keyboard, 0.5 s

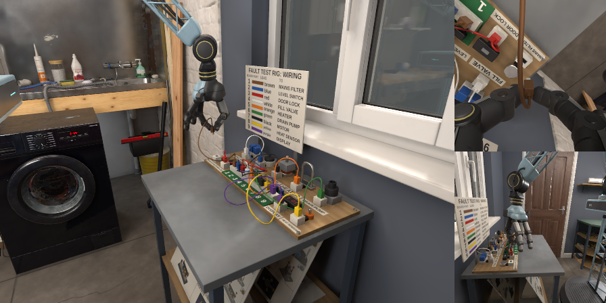R -64 285 1014, 3 99 13, -93 -1 35, 5, tips 0 -17 175, 30 95 176, 0 11 177, -30 95 176. Base. Camera 447, -1 36 93, 100 2 0

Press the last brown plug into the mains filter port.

> d4 f3 q20 j1 x5
